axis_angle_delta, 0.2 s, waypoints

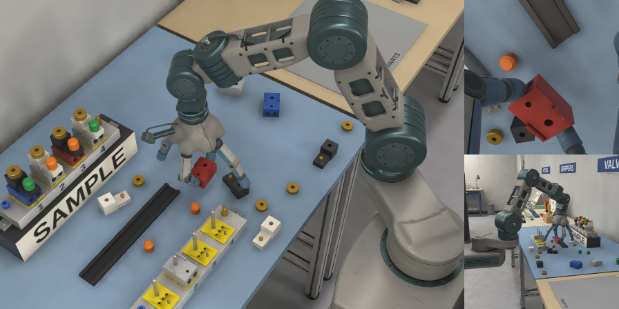R 526 83 77, -8 0 -100, 16 -99 -1, 50, tips 0 -35 157, 101 0 154, 0 35 157, -99 0 155. Base. Camera -19 742 1149, 37 -52 -77, -82 -57 0

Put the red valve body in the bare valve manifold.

position: -4.6 6.8 4.6; rotation: -0.02 -0.02 1.00 44.6; gripper: 3.6; thumb: 0.0 1.3 -0.4; index: -0.3 0.0 0.2; middle: 0.0 -2.0 -0.8; ring: 0.2 0.0 0.1
base: 0.0 0.0 0.0
